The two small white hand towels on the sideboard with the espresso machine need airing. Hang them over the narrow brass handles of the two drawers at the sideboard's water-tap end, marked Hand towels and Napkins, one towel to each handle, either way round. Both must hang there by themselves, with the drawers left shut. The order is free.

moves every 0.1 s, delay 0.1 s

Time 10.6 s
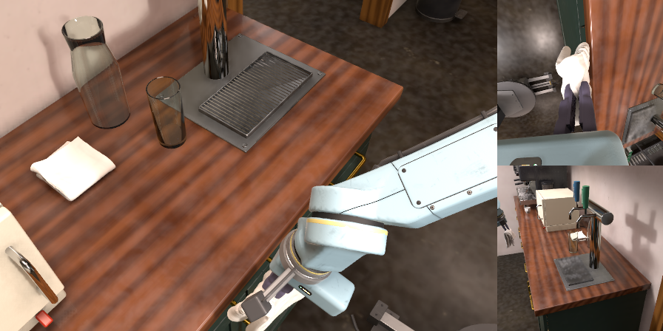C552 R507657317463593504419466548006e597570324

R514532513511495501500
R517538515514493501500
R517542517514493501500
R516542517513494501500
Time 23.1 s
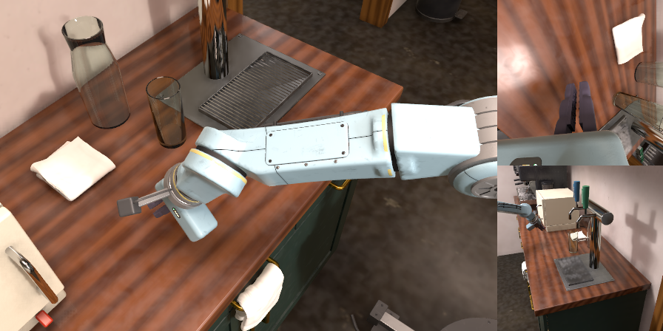C552 R458663356442580517443446562006e566603338

B559500499
B558500499
B555500500
B550500500
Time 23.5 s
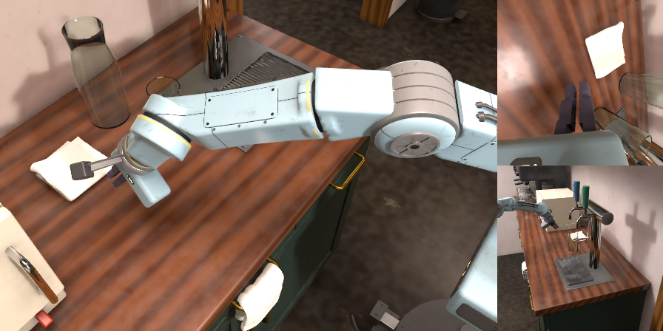C552 R438664372442580517444446562006e546603353

B542501500
B530501500
B517500500
hold
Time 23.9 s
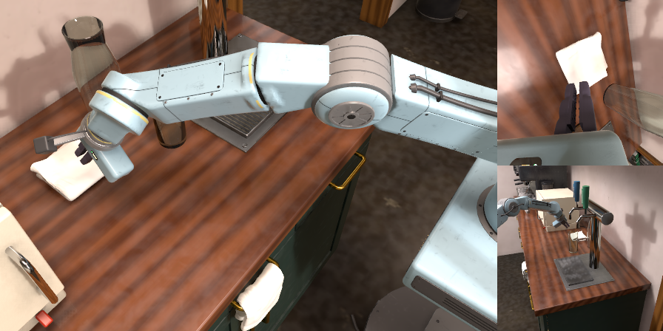C552 R423664383442580517443446562006e531604365

hold
hold
hold
hold
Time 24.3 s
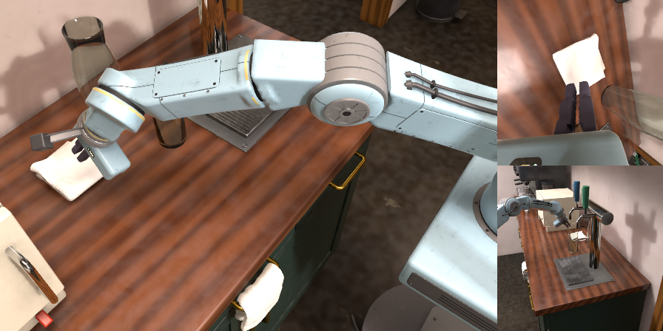C552 R422663383442580517444446562006e530603365

hold
R495511504499501500500
R490523507
R487535510498502501500
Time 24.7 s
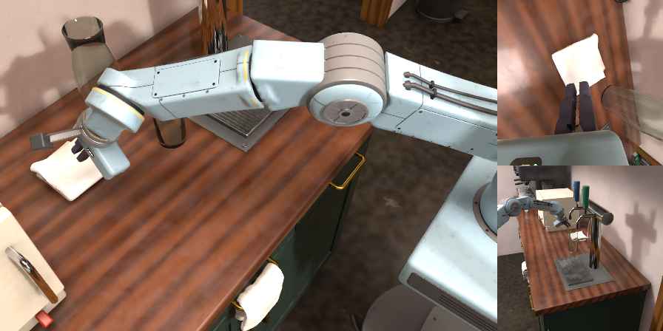C552 R421665384442580517444446563006e529605366

R487537510498502501500
R492533507
R496526503
R499511500500500501500
